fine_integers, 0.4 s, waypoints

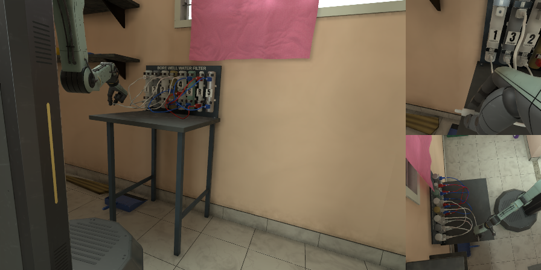R 616 221 788, 15 48 -86, 96 -29 1, 0, tips 19 41 148, 23 68 150, 8 54 76, -13 52 68. Base. Camera -565 -648 887, 95 23 -20, 24 -97 5
61633,22085,78750,-22234,-16513,-6041,44,1917,4123,14819,2280,6782,15040,833,5372,7612,-1348,5171,6780,0,0,0

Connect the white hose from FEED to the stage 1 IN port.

56444,18200,86873,-23725,-14600,-6314,0,2270,6015,14214,2523,4898,14319,833,5301,7648,-1347,5210,6776,-7,0,-2
